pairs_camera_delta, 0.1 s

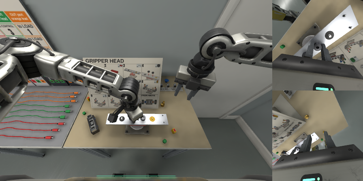R 200 19 389, 0 66 75, 91 32 -28, 42. L -22 134 446, 0 66 75, -57 -62 54, 24. Base. Head 0 49. Camera 1359, 0 -66 -75

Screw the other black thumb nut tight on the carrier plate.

R: position x=+0 y=+0 z=+0 | L: position x=+0 y=+0 z=+0 rotation rx=+0.0 ry=+1.0 rz=+1.1 grip=-24 | base forward=+0 left=+0 turn_left=+0.0 | head pan=+0.0 tilt=-0.1
